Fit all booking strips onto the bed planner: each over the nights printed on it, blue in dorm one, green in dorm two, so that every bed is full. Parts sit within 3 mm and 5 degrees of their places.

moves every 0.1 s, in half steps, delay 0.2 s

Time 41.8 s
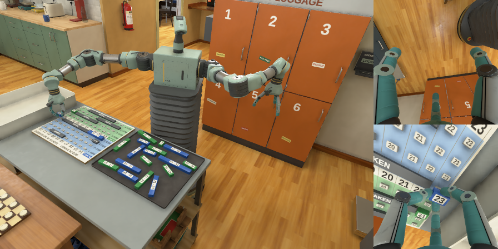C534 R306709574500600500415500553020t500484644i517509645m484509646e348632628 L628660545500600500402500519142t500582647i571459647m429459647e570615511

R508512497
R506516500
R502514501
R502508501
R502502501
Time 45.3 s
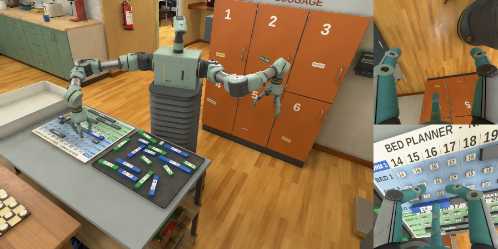C534 R366707519500600501481499598046t500469646i527516646m473516647e353636587 L628660545500600500402500519142t500582647i571459647m429459647e570615511

R611498398498546499500
R611498398498546499500
R613500399500548500500
R612502401499546502500
R604510407499542502500
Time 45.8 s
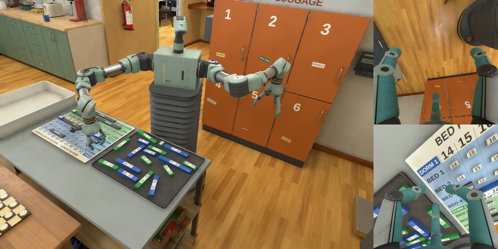C534 R391707494500600500518499598046t500469646i527516646m473516647e369640561 L628660545500600500402500519142t500582647i571459647m429459647e570615511

R590518419499536502500
R565528443498528499500
R541530464498518499500
R519520484
R507508495
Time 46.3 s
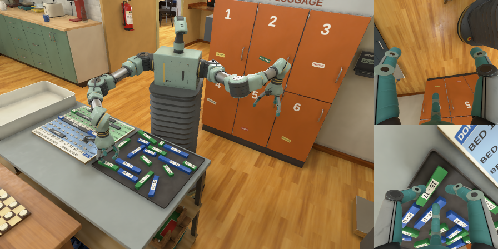C534 R410712477500600501544499590046t500469646i527516646m473516647e389644544 L628660545500600500402500519142t500582647i571459647m429459647e570615511

R499500502499500502500
hold
hold
hold
hold
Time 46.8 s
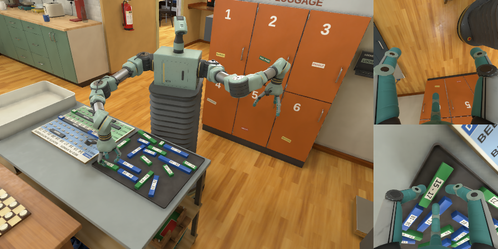C534 R411713476499600500545500589046t500469646i527516646m473516647e390645543 L628660545500600500402500519142t500582647i571459647m429459647e570614511

hold
R496498505
hold
R496498505
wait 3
R499510504498502499500
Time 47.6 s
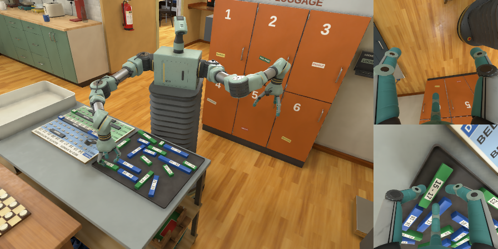C534 R411713476499600500545500589046t500469646i527516646m473516647e390645543 L628660545500600500402500519142t500582647i571459647m429459647e570615511

R499522504t500503500i497498500m504498500
R499528504t500511500i491494500m510494500
R499520502i491494500m510494500
R499512502t500511500i490494500m511494500
Rt500503499i497497499m504497498
Rt500511495i488491493m512490492
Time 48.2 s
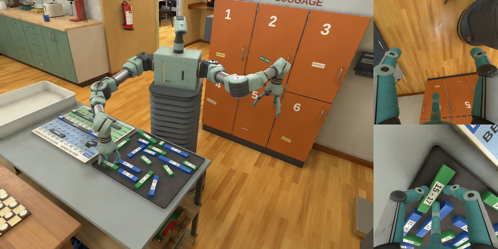C534 R411718476500600500546500589031t500476647i520513647m480513647e390648543 L628660545500600500402500519142t500582647i571459647m429459647e570615511

Rt500519490i480485486m520484485
Rt500522489i478484485m521484485
R499498504t500524488i483484488m517484488
R499492504t500523489i491484492m509483492
R499484504i495483494m505483494
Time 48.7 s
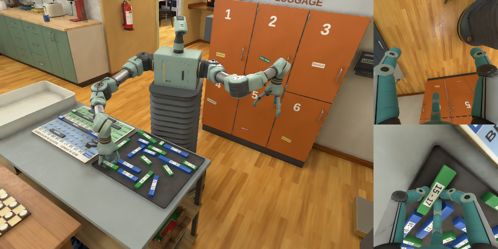C534 R411718476500600500546500589017t500477646i507511641m493511641e390648543 L628660545500600500402500519142t500582647i571459647m429459647e570615511

R497468503m505482494
R497456503500498500500t500524488i496482494m504482494
R497450510500492500500
R494450519500484500500i497482493m503481493
R487456534500468500500m502481494
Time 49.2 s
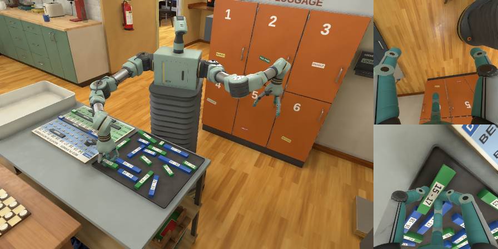C534 R410713476500600500545500589016t500476647i507510642m494510642e389644544 L628660545500600500402500519142t500582647i571459647m429459647e570615511

R480466548501452498500t500525487i498481493m501481494
R473480562501436498500
R471490570500426500500i499481494m500481494
R470496575500422500500i500481495m499481495
R470498575500422500500
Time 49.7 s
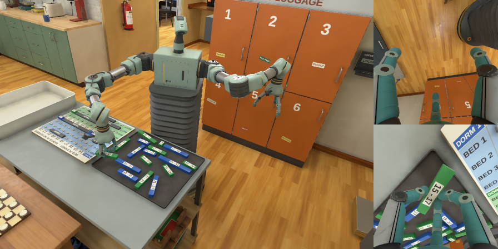C534 R407705485500600500512500599016t500475647i508509642m493509643e377639552 L628660545500600500402500519142t500582647i571459647m429459647e570614511

R470498575501422498500
R470498575501420498500
R470498575500420500500
R470498577500420500500t500527486i501482494
R470496575500420500500t500525488i487488488m514487488
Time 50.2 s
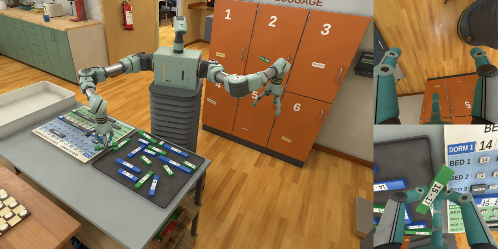C534 R400705502500600500450500587016t500475647i508509643m492509643e365635565 L628660545500600500402500519142t500582647i571459647m429459647e570615511

R470496575502420501500
R470498575502422501500
R470498575502422501500
R470498575501420498500
R470498575501420498500t500524489i489487491m512486490
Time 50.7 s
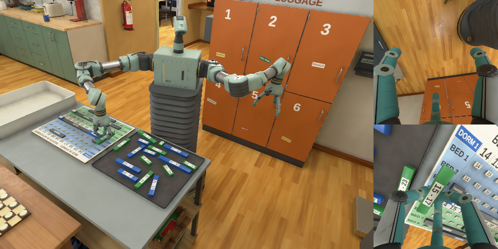C534 R393705519499600500409499540016t500476647i506510641m494510642e356632580 L628660545500600500402500519142t500582647i571459647m429459647e570615511

R470498575500420500500
R472498576500420500500
R470496575500420500500
R470498575502422501500
R470500575502422501500
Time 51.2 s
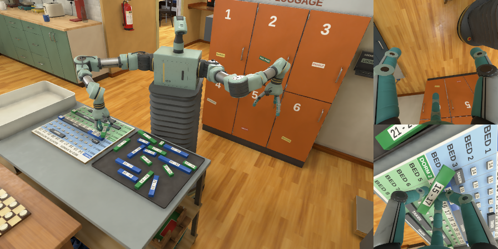C534 R386705536500600500403500477016t500476647i506510642m494510642e350629597 L628660545500600500402500519142t500582647i571459647m429459647e570615511

R471502573500422500500
R474506567501426498500
R478510560500436500500
R485514545502452501500i490486490m511485489
R490516531502470501500
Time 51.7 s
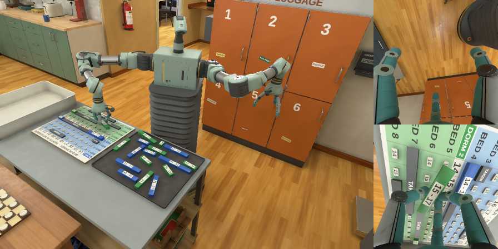C534 R380706553500600500433500426016t500476647i506510642m494510642e347630615 L628660545500600500402500519142t500582647i571459647m429459647e570615511

R495512515502484501500
R499504507500494500500
hold
hold
hold
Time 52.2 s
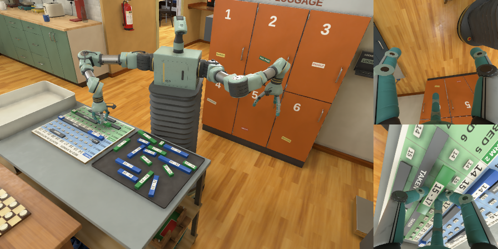C534 R378709558499600500448500414016t500476647i506510641m494510642e347631618 L628660545500600500402500519142t500582647i571459647m429459647e569615511

hold
R500498500
R501504498501500498500
R504514498503502497500
R503520500504502498500
R503518500
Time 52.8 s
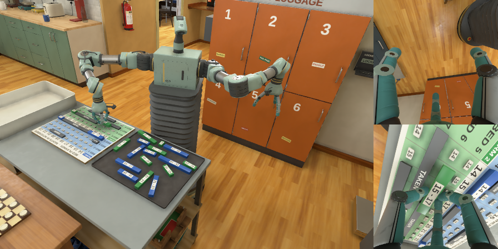C534 R378710558501600501448501415016t500476647i506510641m494510642e347631617 L628660545500600500402500519142t500582647i571459647m429459647e570615511

R500512500
R502508501i490485491m511484490
R500506503t500512495i494493496m506493495
Rt500501500i499500500m501500500
Rt500499500i501501500m499501500
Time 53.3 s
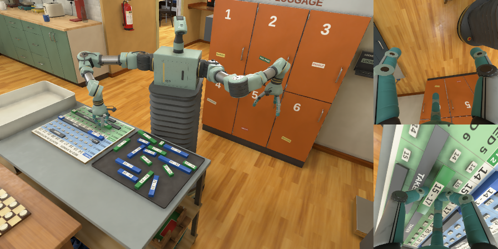C534 R378714557501600502447502415016t500476647i506510642m494510642e347632615 L628660545500600500402500519142t500582647i571459647m429459647e570615511

R502498501t500497500i502501500m498501500
Rt500497500i503501500m497501500
Rt500496499i508503501m491503501
Ri511502503m488503503
Ri512502503m488502503
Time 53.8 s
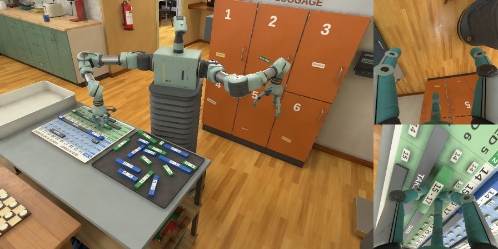C534 R378714557501600502447502415024t500472647i510512642m490512643e347632615 L628660545500600500402500519142t500582647i571459647m429459647e570615511

Rt500499500i509501503m491501503
Ri506501502
R502498501m497500501
Rt500499501i502500501
hold
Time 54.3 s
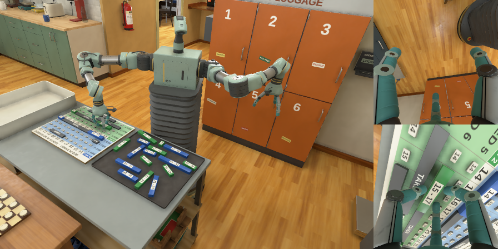C534 R378714557501600502448502415040t500470646i523514646m477514646e347632615 L628660545500600500402500519142t500582647i571459647m429459647e570615511

Rm499500500
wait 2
R502494501t500496500i503501500m497501500
R503488503t500495500
R503476503
R504468501t500499500i501500500
R513468498500502500500t500504500
R531474492500504500500
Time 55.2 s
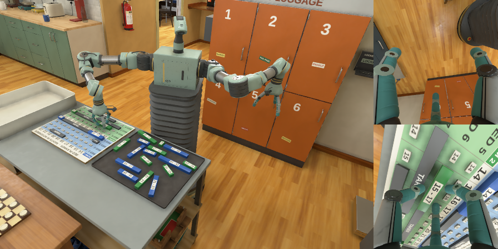C534 R379712557501600502448502415047t500466647i526515647m474515646e347631616 L628660545500600500402500519142t500582647i571459647m429459647e570615511

R564480484500506500500
R596484474497508500500e506490413
R625488468497510500500m501500500
R643492462499512502500
R655496461500512500500
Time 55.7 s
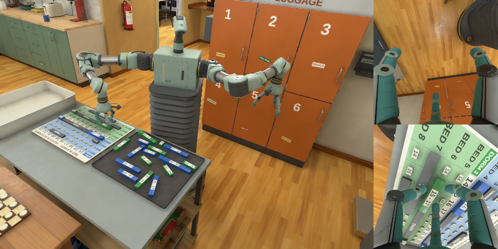C534 R392707554501600501444501417045t500470647i527515647m474515646e349629602 L628660545500600500402500519142t500582647i571459647m429459647e569615511

R657498461498512499500
R656500460498512499500i499500500
R653504463498514499500
R642512464498512499500
R624518469498510499500
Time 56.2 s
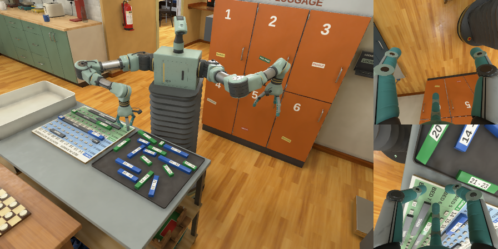C534 R427707544500600501436500423044t500470647i526515647m474515646e365633564 L628660545500600500402500519142t500582647i571459647m429459647e570615511

R590526478498508499500
R557530486
R527522497
hold
hold
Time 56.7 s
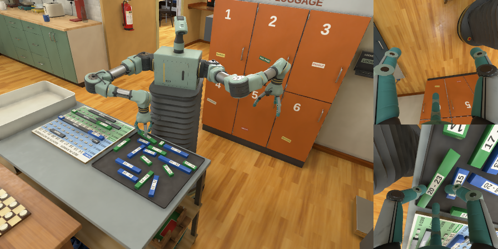C534 R450713537500600500431500427044t500470647i526515647m474515646e382640548 L628660545500600500402500519142t500582647i571459647m429459647e570615511

hold
R499498502
hold
hold
R496498502
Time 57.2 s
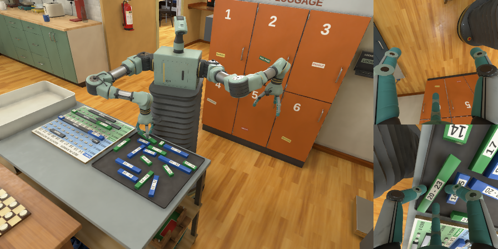C534 R450713537500600500431500427044t500470647i526515647m474515646e382641548 L628660545500600500402500519142t500582647i571459647m429459647e570615511

hold
R496498502
hold
hold
R497512500
R498526499499502502500t500504500i496498500m503498500
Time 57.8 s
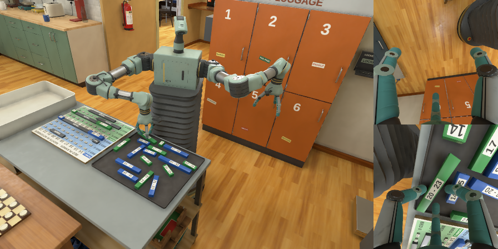C534 R450713537500600500431500427044t500470647i526515647m474515646e382641548 L628660545500600500402500519142t500582647i571459647m429459647e570615511

R498530499t500512500i489494500m510494500
R500522500t500512500i489494500
Rt500510500i489493500m510494500
Rt500506497i496496497m504496498
Rt500514493i488489491m512490492
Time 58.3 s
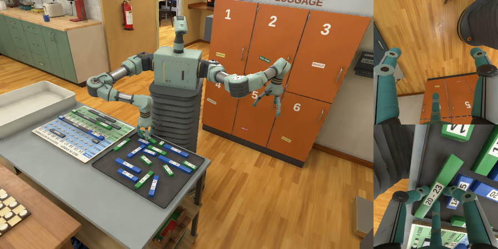C534 R450718537500600500431499428028t500477648i517512648m482513647e383644548 L628660545500600500402500519142t500582647i571459647m429459647e570615511

Rt500521488i479484484m520484485
R497502503t500524488i478483484m521483485
R497500503t500524488i484483488m515484489
R497492503t500523488i492483492m508484492
R497484503i495482493m506483493
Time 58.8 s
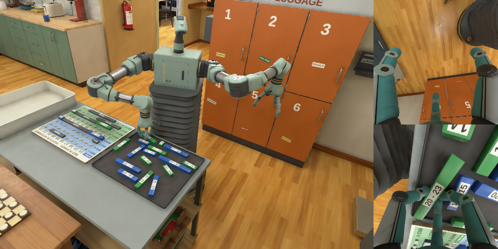C534 R450718537500600500431500428016t500477647i506511642m493511642e383644548 L628660545500600500402500519142t500582647i571459647m429459647e570615511

R499470502i488485490m512486490
R497458503
R490450505498506499500
R478448510498516499500
R453456521500532500500
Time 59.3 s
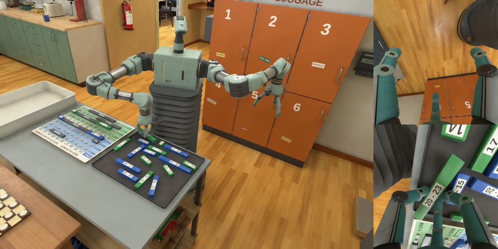C534 R449712537500600499430499429016t500477647i506511642m493511642e381639548 L628660545500600500402500519142t500582647i571459647m429459647e570615511

R430466527500546500500
R408480534500560500500
R395490539500570500500
R390496542500574500500
R390498542500576500500
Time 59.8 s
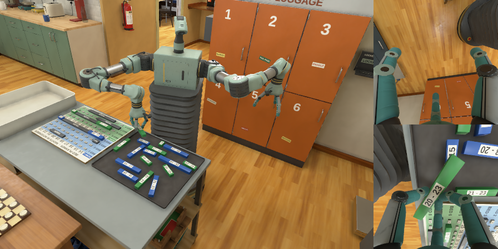C534 R433705543500600499408499460016t500477647i506511642m493511642e367636563 L628660545500600500402500519142t500582647i571459647m429459647e570615511

R390498542500574500500
R388498541500576500500
R388500541500574500500
R388498541500576500500
R390498542500574500500
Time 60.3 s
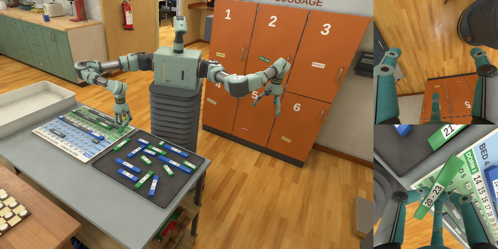C534 R407705552500600499402500519016t500477647i506511642m493511642e351636594 L628660545500600500402500519142t500582647i571459647m429459647e570615511

R391498541500576500500
R391498541500574500500
R391498541500576500500
R388496541500574503500
R390498542502576501500
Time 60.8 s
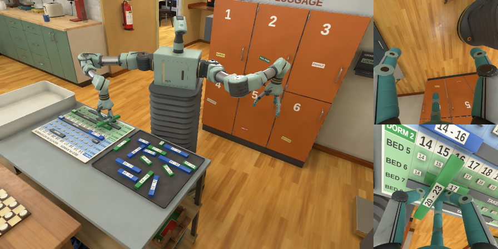C534 R382705561500600499431501572016t500477647i506511642m493511642e347633622 L628660545500600500402500519142t500582647i571459647m429459647e570615511

R391498541499574502500
R391498541500574500500
R391498541500574500500
R391496541500576500500
R391498541500576503500e507498532
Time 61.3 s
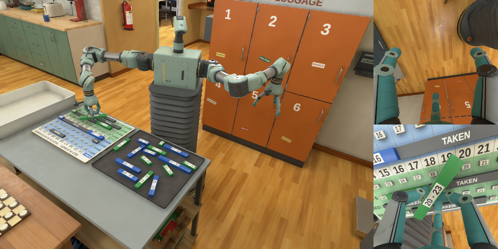C534 R356706571500600500484500599016t500477647i506511642m493511642e350628639 L628660545500600500402500519142t500582647i571459647m429459647e570615511

R392500539500574503500e503504524
R399506537502568501500
R413510533500560500500
R437516525500544500500
R460516516499528502500
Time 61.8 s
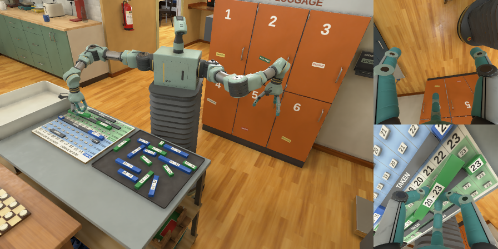C534 R332707579500600500540500592016t500477647i506511642m493511642e351628644 L628660545500600500402500519142t500582647i571459647m429459647e569615511

R482510508500514503500
hold
R500498503
hold
hold
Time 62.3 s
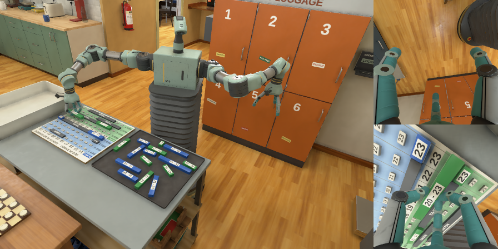C534 R326710582499600501552500585016t500477647i506511642m493511642e351629644 L628660545500600500402500519142t500582647i571459647m429459647e569615511

hold
hold
R504496501
R507496501
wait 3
R499508502497498500500
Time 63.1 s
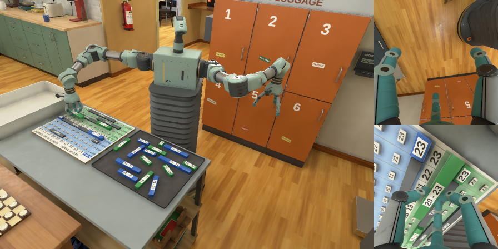C534 R327709581499600501552500586016t500477647i506511642m493511642e351628644 L628660545500600500402500519142t500582647i571459647m429459647e569615511

R499518502496496502500
R499520502496498502500
R499514502
R500508503499500502500
R502504501t500517492i490490492m510490492
Rt500506498i497496498m503496498
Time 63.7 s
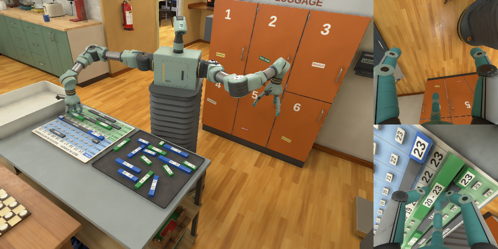C534 R326713582499600499551502586016t500477647i506511642m493511642e351629644 L628660545500600500402500519142t500582647i571459647m429459647e569615511

R503500500t500499500i501500500m499500500
R502498501t500498500i502501500m498501500
Rt500497499i503501500m497501500
Rt500497499i504502500m496502500
Rt500496500i512503503m490502503
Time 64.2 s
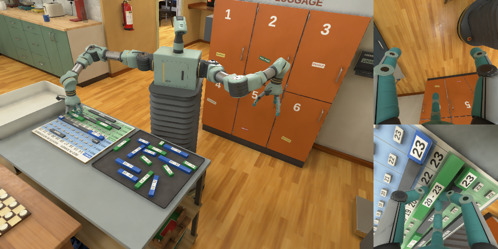C534 R326714581498600498550502586021t500474647i507513642m491512642e351629644 L628660545500600500402500519142t500582647i571459647m429459647e569615511

Rt500498500i513502503m489501503
Rt500500501i512500503m490501503
Rt500501500m493500502
R502492501i504500501
R502486501
